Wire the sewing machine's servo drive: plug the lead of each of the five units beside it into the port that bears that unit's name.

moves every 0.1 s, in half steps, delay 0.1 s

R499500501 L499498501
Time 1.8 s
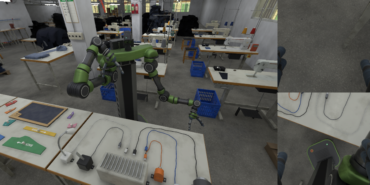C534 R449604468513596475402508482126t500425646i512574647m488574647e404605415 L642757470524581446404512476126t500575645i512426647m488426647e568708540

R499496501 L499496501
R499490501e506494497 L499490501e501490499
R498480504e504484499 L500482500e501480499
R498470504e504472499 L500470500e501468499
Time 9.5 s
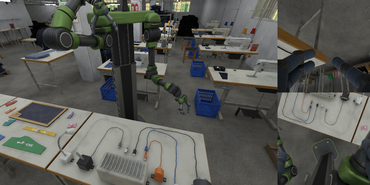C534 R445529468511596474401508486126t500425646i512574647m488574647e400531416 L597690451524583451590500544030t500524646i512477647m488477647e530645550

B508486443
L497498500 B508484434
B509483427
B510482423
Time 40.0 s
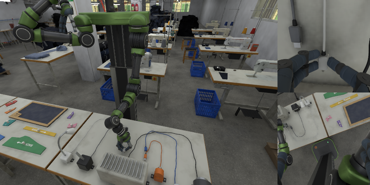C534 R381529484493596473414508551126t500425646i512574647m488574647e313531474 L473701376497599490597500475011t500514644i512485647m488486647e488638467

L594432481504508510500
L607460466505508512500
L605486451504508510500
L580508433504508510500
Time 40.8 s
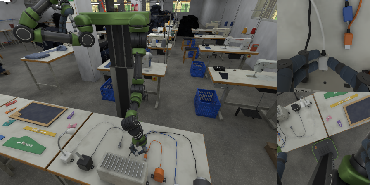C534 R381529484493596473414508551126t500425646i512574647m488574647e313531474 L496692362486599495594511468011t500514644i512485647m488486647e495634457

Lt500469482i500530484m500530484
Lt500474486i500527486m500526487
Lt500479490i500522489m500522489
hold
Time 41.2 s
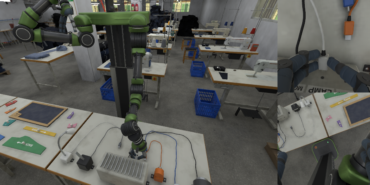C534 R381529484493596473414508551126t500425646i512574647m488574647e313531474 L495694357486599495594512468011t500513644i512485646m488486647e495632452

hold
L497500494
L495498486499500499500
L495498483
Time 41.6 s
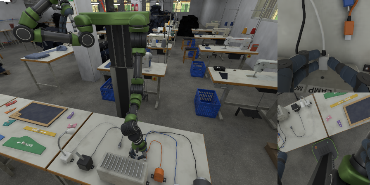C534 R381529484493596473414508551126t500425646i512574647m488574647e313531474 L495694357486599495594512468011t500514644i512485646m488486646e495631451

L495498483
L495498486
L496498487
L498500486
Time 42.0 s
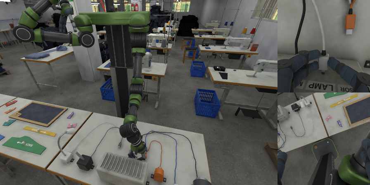C534 R381529484493596473414508551126t500425646i512574647m488574647e313531474 L494694354487599494594511468011t500514644i512485646m488486646e494630448

L496498484
L496498481t500477488i500524488m500523488
L495498477t500473486i500527486m500526487
L495498472t500470483i500529484m500528485
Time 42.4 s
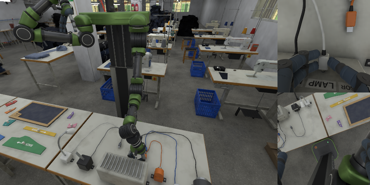C534 R381529484493596473414508551126t500425646i512574647m488574647e313531474 L494694353487599495594511468011t500514644i512485646m488486646e494628446

L494498467t500467479i500529485
L491498461
L491500464
L493498471
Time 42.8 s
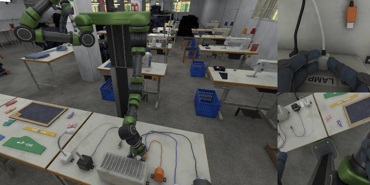C534 R381529485493596472414508551126t500425646i512574647m488574647e314532473 L493694351487599495594511468011t500513643i512485646m488486646e493626443

hold
hold
hold
hold
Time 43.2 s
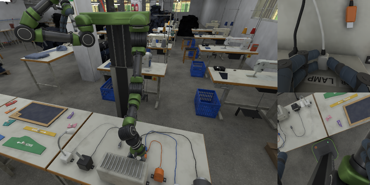C534 R381529485493596472414508551126t500425646i512574647m488574647e314532473 L493694350487599496594511468011t500513643i512484646m488485646e493625442

L495500480
L496498490
L500500497
L500500503t500475487i500523490m500523490
L500500503t500491496i500508497m500508497
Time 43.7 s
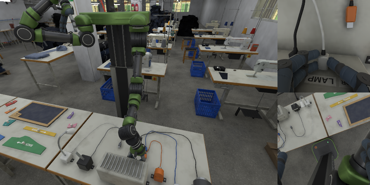C534 R381529484493596472414508551126t500425646i512574647m488574647e313532473 L493694351487599495594511468011t500513643i512485646m488485646e493626443

Lt500501500i500499500m500499500
L499500501t500502500i500498500m500498500
Lt500502500i500497500m500497500
Lt500503500i500496500m500496500
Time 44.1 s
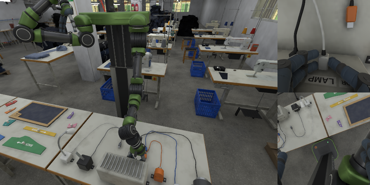C534 R381529483493596473414508551126t500425646i512574647m488574647e313531474 L493694351487599494594511468015t500515644i512483647m488484646e494627445

Li500497500
Lm500496500
Lt500500499
Lt500499500
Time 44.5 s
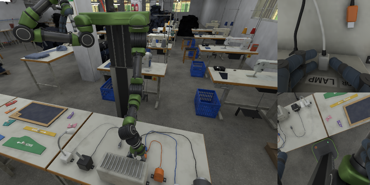C534 R381529484493596473414508551126t500425646i512574647m488574647e313531474 L493694351487599494594511468021t500518644i512480647m488481646e494627445

Lt500499500
hold
Lm500501500
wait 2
L507476516497500500500t500499500m500501500
L515458530493498501500
L529450558482494501500
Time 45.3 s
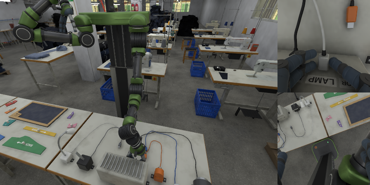C534 R381529484493596473414508551126t500425646i512574647m488574647e313531474 L493694351487599494594511468021t500517643i512479647m488480646e494628446

L545456581469490502500t500502500m500499500
L557474600460488501500t500503501
L563490608456486503500t500504502
L564512610455486501500t500504502
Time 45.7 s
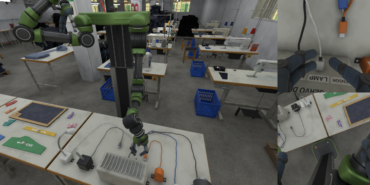C534 R381529484493596473414508551126t500425646i512574647m488574647e313531474 L499687361487597480595507471021t500518644i512479647m488480646e497638463

L560528605456486503500
L551542592459488503500
L537546575465488503500
L524536549476492501500
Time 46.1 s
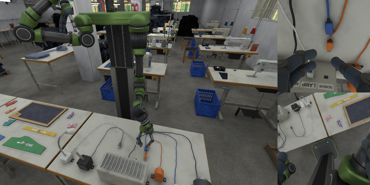C534 R381529484493596473414508551126t500425646i512574647m488574647e313531474 L508690377488589457597502477025t500522646i512479647m488480646e500644491

L510520526
L504508510
hold
hold
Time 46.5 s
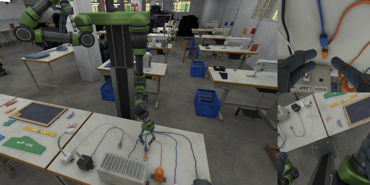C534 R381529484493596473414508551126t500425646i512574647m488574647e313532473 L511694382489584447598500480025t500522646i512479647m488480646e500645502

hold
L500508497513496499500
L499516493526492498500
L496524487535488497500
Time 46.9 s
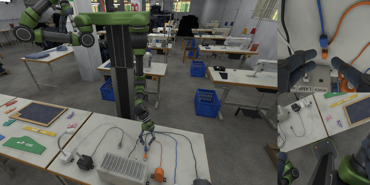C534 R381529484493596473414508551126t500425646i512574647m488574647e313531474 L511695382490585448598500481025t500522646i512479647m488480646e500645501

L496526487540486496500
L497528491541486494500
L499528493541486494500
L499528496543486496500
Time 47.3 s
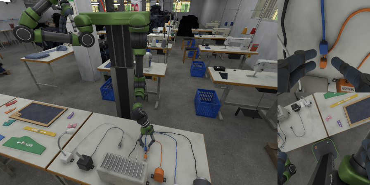C534 R381529483493596473414508551126t500425646i512574647m488574647e313532473 L510699381495594465599501488025t500522646i512479647m488480646e499644489

L500528497541486494500
L500528500530490497500
L500528500517494498500
L501520501
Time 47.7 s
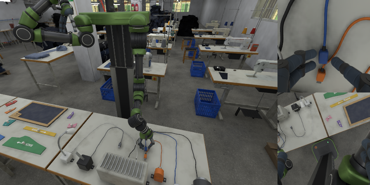C534 R381529484493596473414508551126t500425646i512574647m488574647e313531474 L510704380499599486600500495025t500522646i512479647m488480646e498642475

hold
hold
Lt500496500i500504500m500503500
L501502501t500495500i500505500m500504500
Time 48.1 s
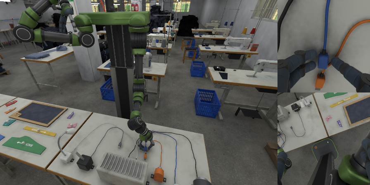C534 R381529484493596473414508551126t500425646i512574647m488574647e313531474 L510707381500599489600500496025t500521645i512479647m488480646e498641473

Li500505500
Lt500495500i500505500m500504500
Lt500494500i500505500m500504500
Li500505500m500499500
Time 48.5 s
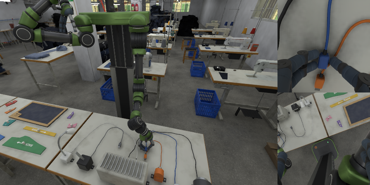C534 R381529484493596473414508551126t500425646i512574647m488574647e313531474 L510707380500599489600500496018t500519646i512484647m488483646e498641473

Lt500497499i500502499m500501500
Lt500483493i500513495m500512496
Lt500470484i500523489m500524490
Lt500463476i500530484m500530485
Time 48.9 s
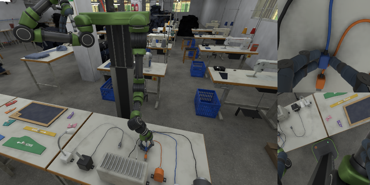C534 R381529484493596473414508551126t500425646i512574647m488574647e313531474 L510706380500599489600499496015t500517646i512487647m488484646e498641473

hold
hold
Lt500466478
L501502501
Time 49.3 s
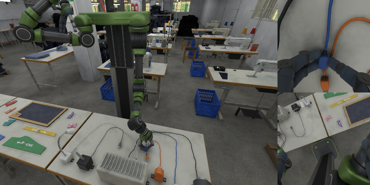C534 R381529484493596473414508551126t500425646i512574647m488574647e313531474 L510707380500599489600500496011t500514644i512486647m488485646e498641473

hold
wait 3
L496474501
L487446501
L463416496500504503500
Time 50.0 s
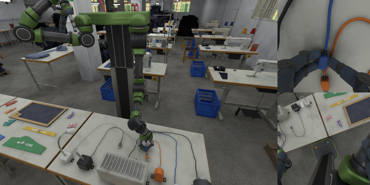C534 R381529484493596473414508551126t500425646i512574647m488574647e313531474 L510706381500599489600500496011t500514644i512486647m488485646e498641473

L435406495501510504500
L404416491503514509500
L383438486503516509500
L369464477504518510500
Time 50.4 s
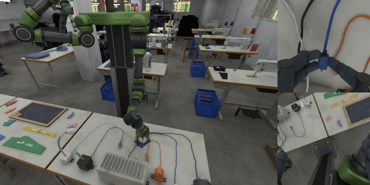C534 R381529484493596473414508551126t500425646i512574647m488574647e313531474 L501693380497599490600502492011t500514644i512486647m488485646e496641473

L367486468504518510500
L379506452503516509500
L397522437501514510500
L429526430
